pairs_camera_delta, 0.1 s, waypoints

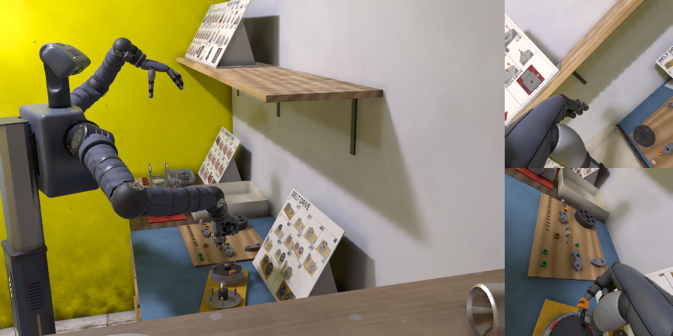R -99 249 1772, 3 96 27, 29 -27 92, 4, tips 15 32 125, 16 58 126, 6 44 65, -10 41 58, -22 41 52. L -329 -294 2046, 25 91 34, -96 28 -6, 96, tips 15 12 123, 21 -106 124, 4 -106 125, -13 -107 122, -28 -104 102. Camera 1609, -1 -97 -26

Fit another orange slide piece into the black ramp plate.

R: position x=-16 y=+15 z=-36 rotation rx=+0.4 ry=-10.3 rz=-2.2 grip=-4 thumb thumb_x=+1 thumb_y=+10 thumb_z=-3 index index_x=+1 index_y=-10 index_z=-3 middle middle_x=+0 middle_y=+0 middle_z=+0 ring ring_x=+1 ring_y=-1 ring_z=+0 little little_x=+0 little_y=+0 little_z=+0 | L: position x=+1 y=+0 z=-1 rotation rx=+0.1 ry=+0.0 rz=+0.0
